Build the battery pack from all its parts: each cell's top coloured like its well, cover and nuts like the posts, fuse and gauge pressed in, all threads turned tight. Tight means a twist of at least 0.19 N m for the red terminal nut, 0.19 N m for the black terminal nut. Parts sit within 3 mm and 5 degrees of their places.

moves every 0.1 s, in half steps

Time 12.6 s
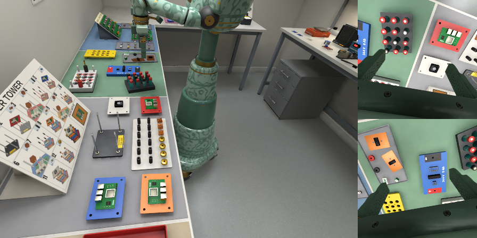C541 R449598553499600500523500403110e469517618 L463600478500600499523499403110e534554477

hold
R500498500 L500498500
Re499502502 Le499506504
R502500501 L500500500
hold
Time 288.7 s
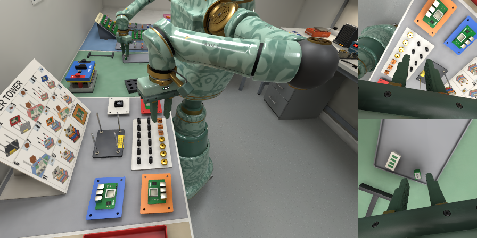C541 R419646578500600500576500435031e474548598 L492595356500600500412500453028e562537335

hold
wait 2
R501502498
R501516498500504500500
R500532500502506501500
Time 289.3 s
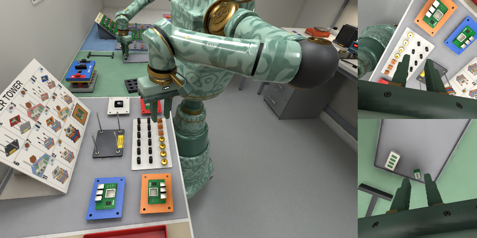C541 R419647577500600500575500434025e473549598 L492595356500600500412500453028e561537335

R500538500
R500534500
R502520501500500500500
R502508501
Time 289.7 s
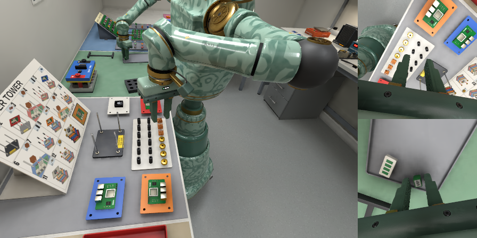C541 R419654577500600500574500433025e472553597 L492595356500600500412500453028e562537335

R500500500
hold
hold
hold
R500500500500500500475
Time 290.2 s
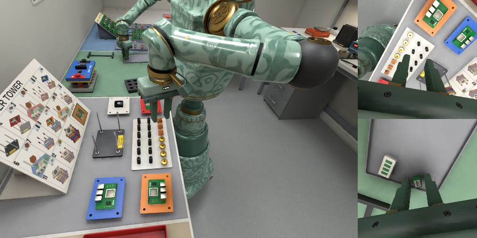C541 R419654577500600500574500433021e472553597 L492595356500600500412500453028e562537335

hold
hold
hold
R498484493
R490458480
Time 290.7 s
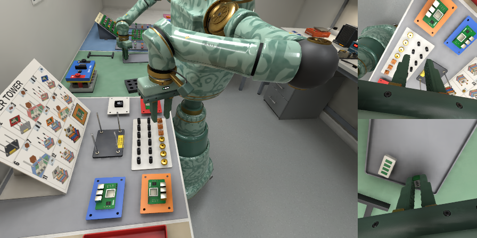C541 R419653577500600500574500433012e472553597 L492595356500600500412500453028e562537335

R484448462500490500500
R478460448500472500500
R477476441500448500500
R475482440498426499500
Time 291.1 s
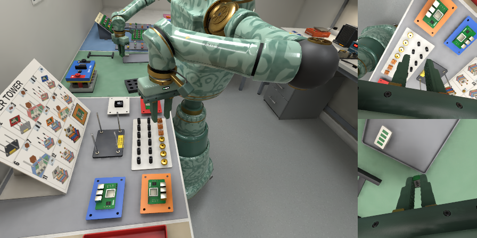C541 R415645567500600501586501449012e470553596 L492595356500600500412500453028e562537335

R475482440498414499500
R475482440500410500500
R473482439500408500500
R473482439500408500500
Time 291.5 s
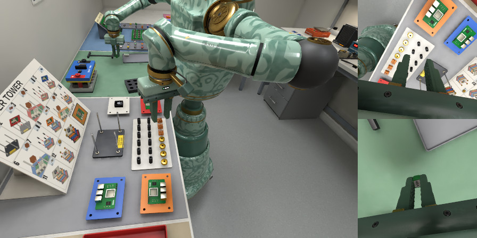C541 R409641554500600500599500511012e464558592 L492595356500600500412500453028e561537335

R474482442500408500500
R474484442500408500500
R475482440498408499500
R475482440498408499500e461504467
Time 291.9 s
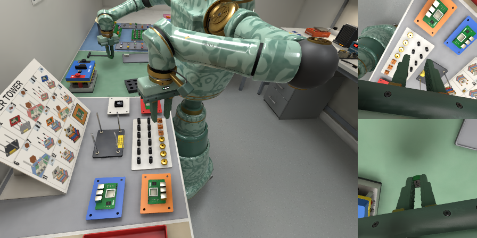C541 R403638542500600500571500571012e457562586 L492595356500600500412500453028e561537335

R475482440500408500500
R475482440499408502500
R475482440499408502500
R475482440498408499500
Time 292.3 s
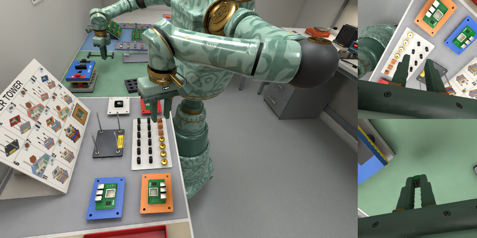C541 R398634529499600500511500599012e449562578 L492595356500600500412500453028e561537335

R475482440500408500500
R475482440500408500500
R475480440500408500500
R475480440498408499500
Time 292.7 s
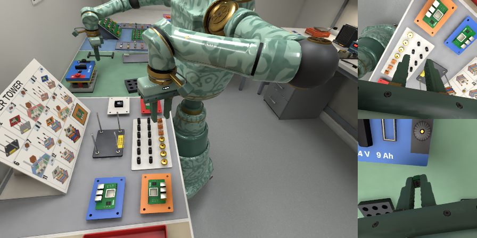C541 R393630516500600500447500585012e441561569 L492595356500600500412500453028e561537335

R475482440498408499500
R474482442499408502500
R475482440499406502500
R475482440500408500500
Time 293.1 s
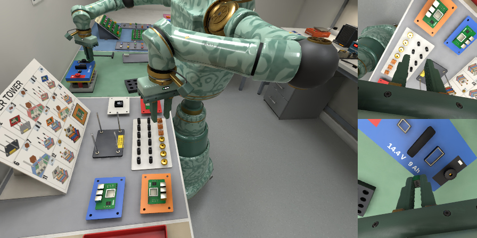C541 R387626504500600500405500532012e434558558 L492595356500600500412500453028e561537335

R475482440500418500500
R475482440498436499500
R476494443498458499500
R475512444
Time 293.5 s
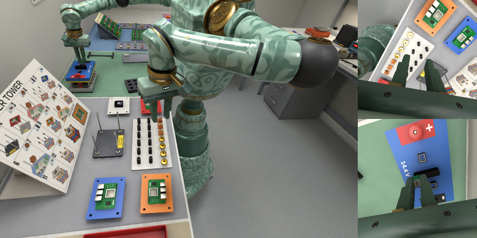C541 R381624491501600500401501485012e429555544 L492595356500600500412500453028e561537335

R483522458499496502500
R493514478
hold
R501498503500500500500
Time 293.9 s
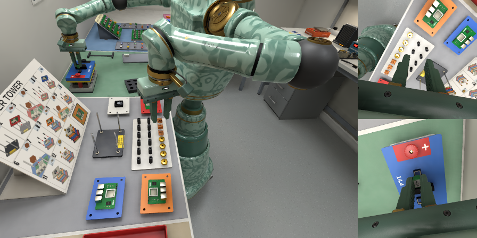C541 R379626485500600500401500483012e428557538 L492595356500600500412500453028e561537335

hold
hold
R498516499
R500530500502502501500
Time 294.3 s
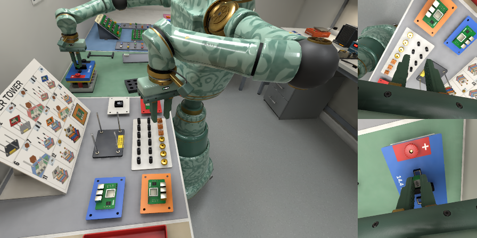C541 R379628485500600500401500483012e428557537 L492595356500600500412500453028e561537335

R500532500
R500526500
R502524501
R502528501
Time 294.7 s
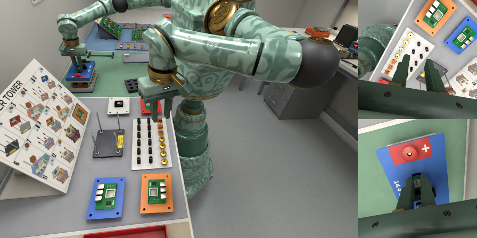C541 R379632485499600501401499484012e428560535 L493595356500600500412500453028e561537335

R502526501
hold
hold
R502510501
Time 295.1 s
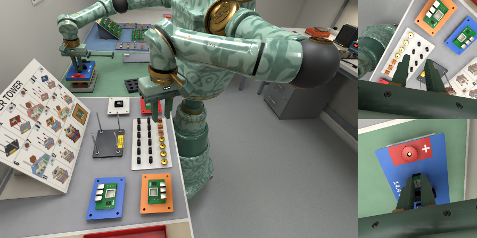C541 R379632485499600500401499484012e428560535 L493595356500600500412500453028e561537335

R502500501
R502496501
hold
hold
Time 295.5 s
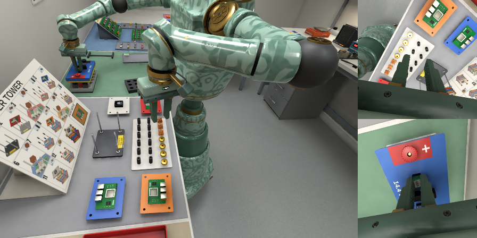C541 R379632485500600501401500484012e428560536 L492595356500600500412500453028e562537335

R500496500500500500510
R500496500500500500509
hold
R502500501
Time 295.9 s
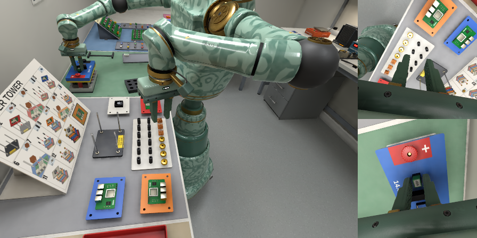C541 R379632485500600501401500484021e428560536 L492595356500600500412500453028e562537335

R501482503
R502448505
R511434527
R524452564
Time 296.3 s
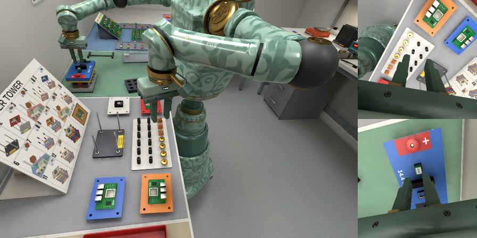C541 R380622489499600501401499484021e428555540 L492595356500600500412500453028e562537335

R533482592
R537508604499502497500
R539522605
R541526606500502500500
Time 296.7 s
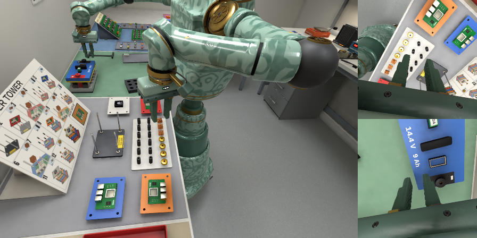C541 R388624510500600500401500485021e434553560 L492595356500600500412500453028e562537335

R539526605500502500500
R539526605
R539526605501502498500
R539524605
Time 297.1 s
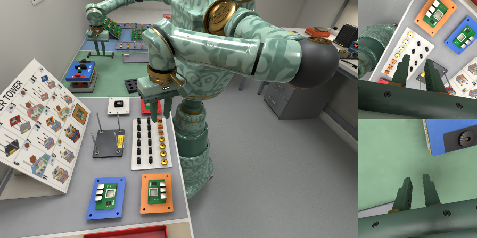C541 R396630532500600500401500486021e446553577 L492595356500600500412500453028e562537335

R539524605500502500500
R539526605500502500500
R540524603
R540524603501502498500
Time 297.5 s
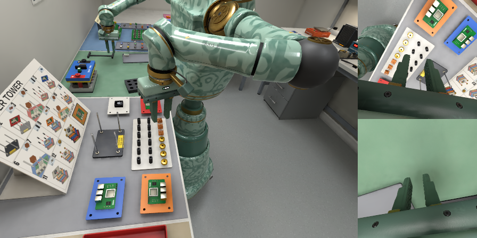C541 R404635554500600500401500487021e459552589 L492595356500600500412500453028e562537335

R538524603
R537526604500502500500
R537526604
R539524605500502500500
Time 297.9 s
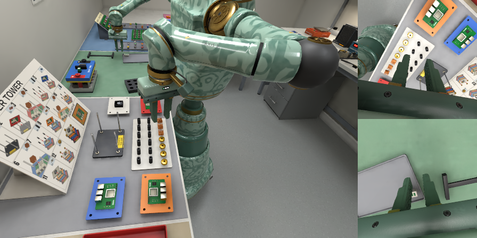C541 R412641576500600500401500488021e470549596 L492595356500600500412500453028e562537335

R535528597500504500500
R529536580
R519532554
R508516524502500501500
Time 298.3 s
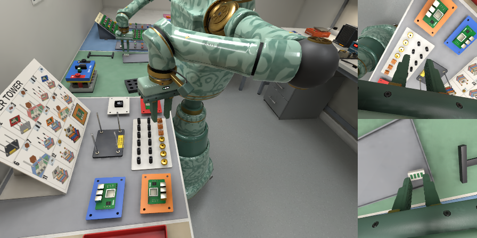C541 R417647591500600500400500490021e474547598 L492595356500600500412500453028e562537335

hold
hold
hold
hold
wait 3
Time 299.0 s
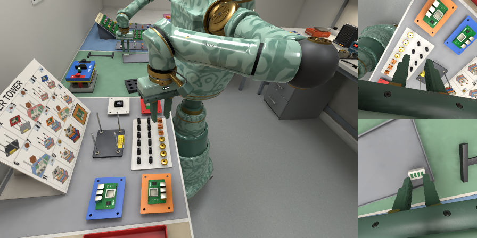C541 R418647591500600500400500490021e474547598 L492595356500600500412500453028e561537335

R499500497500500500524
hold
R500500500
hold
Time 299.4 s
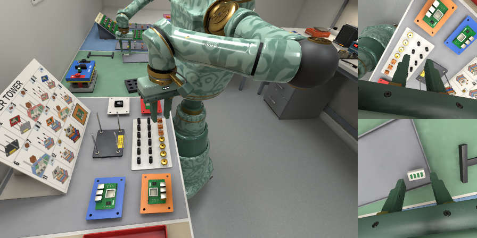C541 R417647591500600500400500490045e474548598 L492595356500600500412500453028e561537335

R502506501
R502520501
R500532500
R500534500
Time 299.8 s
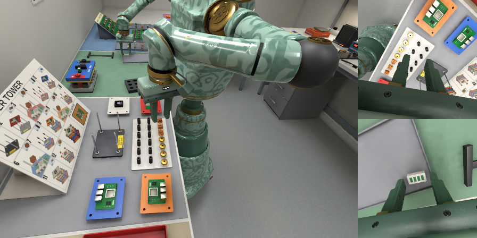C541 R417652591500600500400500490045e472549597 L492595356500600500412500453028e561537335

R501526498
hold
hold
hold
hold
